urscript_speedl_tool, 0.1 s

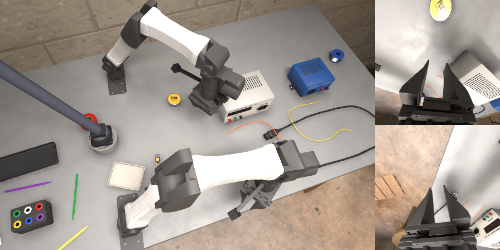R 190 797 168, -4 100 -5, -78 0 63, 27. L 53 808 523, 1 100 0, 70 -1 72, 38. Camera 915, 2 88 47, 100 -2 0

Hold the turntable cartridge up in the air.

speedl(in_tool([0.000, -0.022, 0.000, 0.00, 0.00, -0.51]), a=5) # right
rq_move(162) # right
speedl(in_tool([-0.057, -0.164, 0.008, -0.01, 0.01, 0.66]), a=5) # left
rq_move(126) # left
